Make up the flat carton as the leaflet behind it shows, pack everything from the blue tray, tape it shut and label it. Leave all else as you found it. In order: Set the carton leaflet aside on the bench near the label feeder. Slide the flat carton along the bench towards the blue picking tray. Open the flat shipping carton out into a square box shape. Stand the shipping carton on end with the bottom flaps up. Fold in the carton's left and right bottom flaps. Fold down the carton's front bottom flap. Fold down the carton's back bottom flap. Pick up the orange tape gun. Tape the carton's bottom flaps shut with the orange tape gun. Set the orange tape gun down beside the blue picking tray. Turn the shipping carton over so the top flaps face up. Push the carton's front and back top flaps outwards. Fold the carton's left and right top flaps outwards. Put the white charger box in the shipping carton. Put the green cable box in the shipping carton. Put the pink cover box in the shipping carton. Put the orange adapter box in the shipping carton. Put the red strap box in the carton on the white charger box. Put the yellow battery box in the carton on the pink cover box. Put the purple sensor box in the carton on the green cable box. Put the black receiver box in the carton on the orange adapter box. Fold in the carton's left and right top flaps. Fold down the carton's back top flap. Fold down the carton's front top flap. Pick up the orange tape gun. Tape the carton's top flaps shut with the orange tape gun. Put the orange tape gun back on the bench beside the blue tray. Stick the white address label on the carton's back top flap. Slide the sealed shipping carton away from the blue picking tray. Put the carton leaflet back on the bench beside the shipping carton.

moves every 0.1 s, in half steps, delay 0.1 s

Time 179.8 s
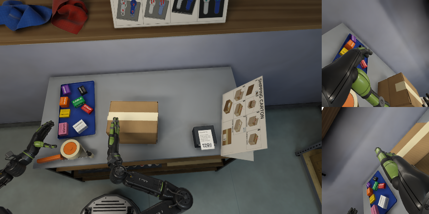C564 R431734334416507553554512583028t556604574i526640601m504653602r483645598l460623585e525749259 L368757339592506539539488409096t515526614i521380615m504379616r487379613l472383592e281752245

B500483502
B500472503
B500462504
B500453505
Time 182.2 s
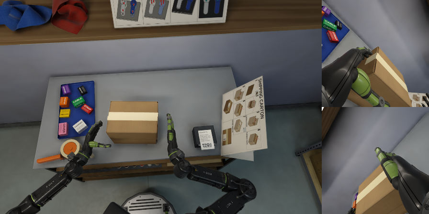C564 R497734337413507549549512586028t556604574i526640601m504653602r483645598l460623585e595749268 L434757339590506544544488411096t515526614i521380615m504379616r487379613l472383592e352752241

Lt502499501i500499500
Lt523488505i501494497m500497500r500499500
Lt552457503i503487492m500487498r499495498l499499500
Lt562426487i505483487m500479494r497486493l495498498
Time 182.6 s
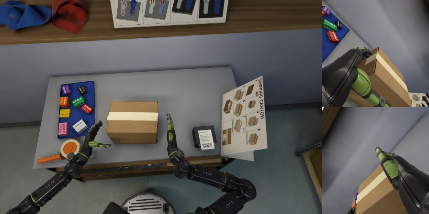C564 R497734337413507549549512586028t556604574i526640601m504653602r483645598l460623585e595749269 L434757339590506544544488411096t538515619i522374612m504375616r487377612l472382591e352752241

Lt541405466i504486488m501474487r496483490l492498497
Lt498407456i503491492m501483490r496483488l490496494
Lt478438468i502493493
Lt474469486i501496496m500497498r499494495
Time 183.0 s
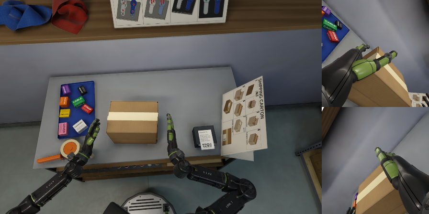C564 R497734337413507549549512586028t556604574i526640601m504653602r483645598l460623585e595749269 L434757339590506544544488411044t579414580i526360600m505350605r483359601l463381591e352752241

Lm500497497
R498510500502500500500 L504502499502500500500t492496500l499498497
R491542509506500499500e479556481 L513514508506500499500
R484574518508500501500e460596461 L523524517508500501500e537562507
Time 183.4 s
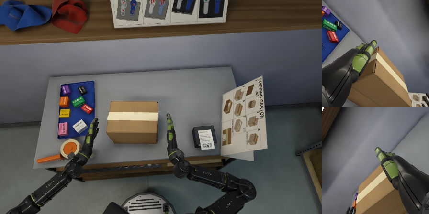C564 R497736338413506549549511586028t556604574i526640601m504653602r483645598l460623585e593754267 L434757340590506544544489411029t557397574i527357597m505347602r483355598l461379588e353755241

R483588521510500501500e448610447 L527528520510500501500t501501500e547572505
R484588518510500501500e439606438 L527530520510500501500t501501500e551570503
R484586518510500501500e432596435 L527528518510500501500t499500500e553566501
R482582519510502501500 L527526516510500499500t499499500
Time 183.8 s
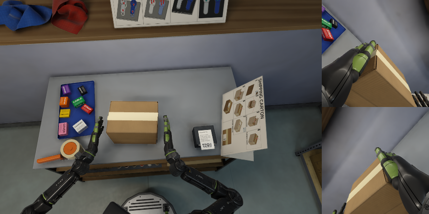C564 R493755343413503549549505587028t556604574i526640601m504653602r483645598l460623585e580776254 L440764345590503544544495410030t557397574i527357597m505347602r483355598l461380589e364770242

R478570517508502499500 L527524516508500499500
R474550516504500499500e438546475 L529518516506498499500
R472528514e446534490 L534512513
R473510510e462518505 L531506508
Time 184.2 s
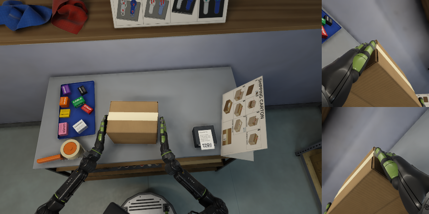C564 R488769347413500549549500587028t556604574i526640601m504653602r483645598l460623585e567787249 L446769349590500544544500410029t556396574i527357597m505347602r483355598l461380589e374778244

R482500505e483506508 L519500503
Ri501501498e495500505 L510500499500502500500l499498497
hold
Rt500499501 Lt500501501l498498497
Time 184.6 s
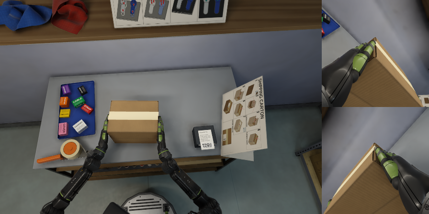C564 R486770349414500550550500586029t556604573i527643598m504653602r483645598l460623585e565788249 L449769350590500545545500410029t556396574i527357597m505347602r483355598l461378587e375779245

R493486497498498500500i500501498 L510488497496500499500l498498497
R496454499484498500500i500501498 L512454496484500498500l498498496
R496430501470496500500t500499501i500501497e557438591 L511428494470498500500l498498496
R496436503460494500500t499500501i500501497e550428598 L512434496460498502500t501500500l499499496
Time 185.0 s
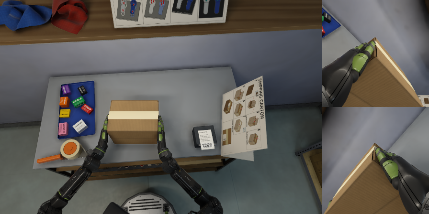C564 R486764349413503550550508586029t555604574i527643598m504653602r483645598l460623585e572781259 L449764350589503545545492411029t554396574i527357597m505347602r483355598l460378586e367770252

R498450502453496499500i500501496e529432589 L512452498454500503500t500500501l499499496
R497460505453496499500t499500501e512438581 L510460501454500503500t501500500r500503503l499499497
R497468507453496497500t501499501i501501496 L508466501454500503500r500503503l500500501
R497474508451496497500i500501500 L508474503452500501500t502501500r500502502l501499501
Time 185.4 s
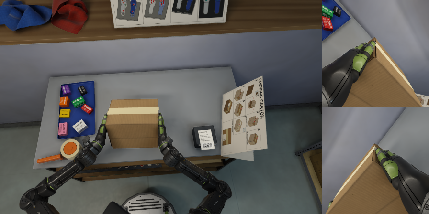C564 R487755351412518544547536580029t554605574i527643595m504653602r483645598l460623585e576768275 L449755351588518544547463420029t555396574i526356597m504346601r482355598l459376583e362752265

R497478510451496497500t502499501i500499503 L509480507452500501500t502501500r500500499l501501503
R496486515453496497500 L508484511454500501500l501501501
R496490515453496497500i500499502 L508488513454502501500t501501500
R496496515453496497500t502499501 L508494513454502501500m500501501l500499499e527460551
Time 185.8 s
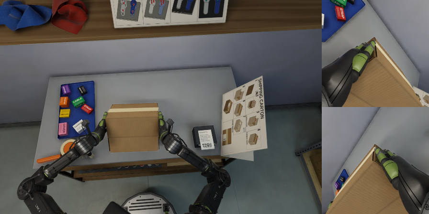C564 R487752355411534531546565561029t555604575i527643597m504653602r483645598l460623585e571760287 L449752354588534534548435441030t555396574i527356596m505346601r482355596l460377586e365744275

R496504515453496497500 L508502513454500501500r500501501l500499499
R496514517453498497500t503499500i500500499 L508510513453500499500t503501500m499501502
R497520519453498497500t501500500i500501498 L508518515453500499500i500501501l499499498
R495526519453496497500t503499500i500501499 L508524517453500499500t504501501r500501502
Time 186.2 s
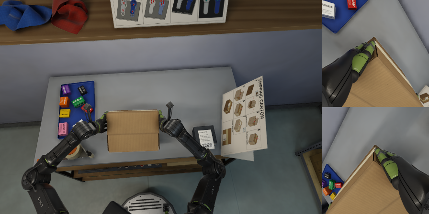C564 R487755358411542518546580539030t556604575i527643597m504653602r483645598l460623585e564754295 L450755357587542523548420464030t555396574i527356596m505346601r483355596l460377585e372738284

R495532519453496499500t501499500i500500501e458470534 L508530515453500499500t502501501m499501501
R496542517453494497500t503499500i500499501 L508540513453498497500t501501501i500502502m499502502l500499498
R496550513459494496500t500499500 L507548509459498498500l500499499
R495550505473496498500t497501500 L507548503473498498500r499501501
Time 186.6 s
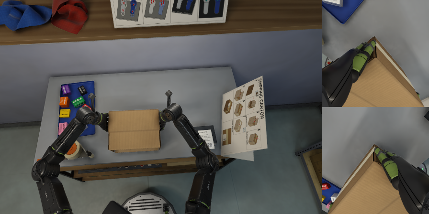C564 R487764363412547500546588510030t558603574i527643597m504653602r483645598l460623585e556749301 L450764361588547510548412495030t556396575i527356596m505346601r483355597l460378586e382737292

R496540499488496498500t498501500 L508538499488500498500r499501501l500500499
R495520495t494502500 L507518495l500500499
R497514492t496501500 Li499502502
Rt502499500 Li499502502
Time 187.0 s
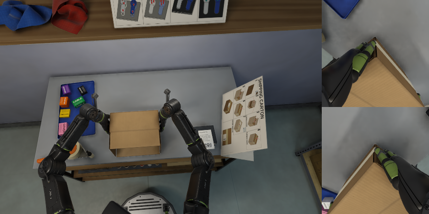C564 R487770363412548495548588504029t553605574i527644596m504653602r483645598l460623585e554749302 L449771361588547506547412502029t556396574i527357597m504347603r482356598l460377585e384739292

R497508496496498503500t502499500 Lm500500499
R497506496t503498500 Li499502502r500500499
Rt500499500 Lt500500501m500499499
R499504494498498502500t503498501 L507498495i499502502
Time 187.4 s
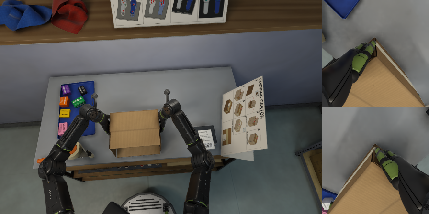C564 R487770364412548495548588504030t556603574i527644596m504653602r483645597l461623585e554750302 L449771361588547507547412503029t556396575i526358598m504347602r482356598l460377585e384739292

R513502490506498501500t499500501r499500500l500500501 L495496491508502501500
R524502486518498501500t500500501 L484496484520502501500t501500500i501501502
R523500477537498505500t498501500l499500500 L482498474539500503500i501499499r501500501
R513498464553498505500t499501500l499500499 L489500463555500504500t499499499i501497498
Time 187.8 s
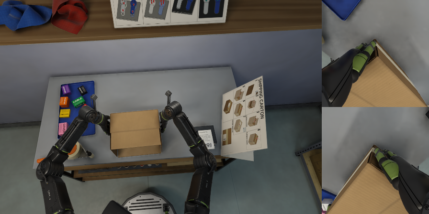C564 R490771363412547500547587513031t556603575i527644596m504653602r482645597l461623585e561754296 L448771360588547511547412493029t557397575i526359599m504346602r482356597l460377585e376742286

R506500457561500503500l499501498 L496500458563500503500t501500500
R504502459563500505500l500502498 L498502460563498503500t500500499
R503506465563498505500 L501508465561498503500t501500500i500499499e456528434
R504512469561498505500 L502512469561500503500t497499500i500499498r500500499
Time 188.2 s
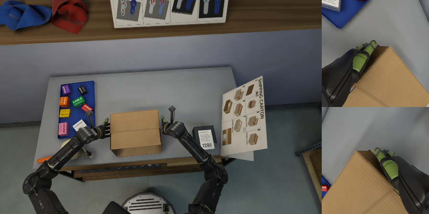C564 R491771354410538522544570556030t555604575i527644596m504653602r482645597l460623586e575765280 L447772352586538534551429451030t558397574i527356597m504346602r483356598l460377585e364748271

R502518471561500505500l500502498 L502518471563500503500t494498500
R498524474563500505500e518548413 L503524475563500503500t496499500
R497528476561500505500 L503528477563500503500t496498500i500499498
R497530478559500506500 L503528481561498503500t499500500i500499498
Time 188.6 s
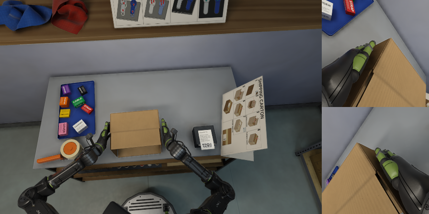C564 R492775350409524535542543580030t555604575i527644596m504653602r482645597l460624585e579775261 L447775347586523546551456426028t553395574i526358599m504346602r483356597l460377585e363762256

R497530480559500506500 L506530483559498502500t503501500r500500501
R497530482557500504500 L506530485557498502500
R488526484543500504500 L510530488545498504500e608606406
R474520488527500502500 L519524493527496502500e608580434
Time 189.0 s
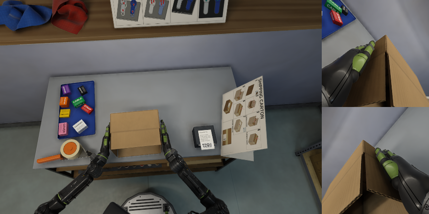C564 R490782346409503541541505591030t555604575i527644596m504653602r482645597l460624585e567788242 L450781343586503551551495414028t556396574i526359600m504346602r483356598l460377585e378783236

R477510495512500502500 L518512499512496500500e572544468
L512504500r500500499
Rt499500501i500499501m500499501 Li500499498
Rm500499502 L508502501
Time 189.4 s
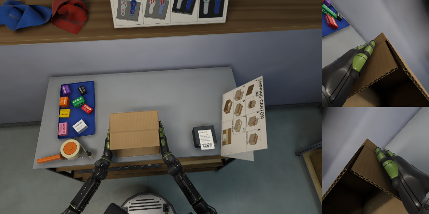C564 R488783345409500541541500591030t557604573i527644596m504654601r482645597l460624585e562791239 L451783343585500553553501415029t556396573i527357597m504346602r483356597l460377585e387789232

L508500501t499500501
R493478505486500500500t498500502 L509476505488502498500i500499498e459474536
R491448509467500499500 L507446509469502496500t498500502i500499498r500500501e412436577
R492440511459498498500t499499502i500499501m501500500 L508442511457502496500t501501502i500499498r500499500
